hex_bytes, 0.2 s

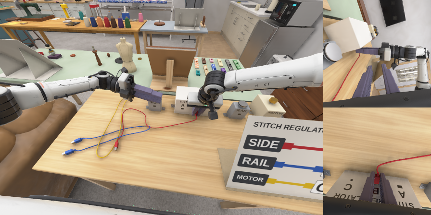R 176 460 374, 4 95 31, -99 0 13, 15. L -12 341 364, 95 17 -24, 13 -98 -17, 27. Base. Head 6 48. Camera 1346, 0 74 67, 100 0 0

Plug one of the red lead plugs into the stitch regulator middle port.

7D880580D800800800FF0800800800800800800CA3800800800800800
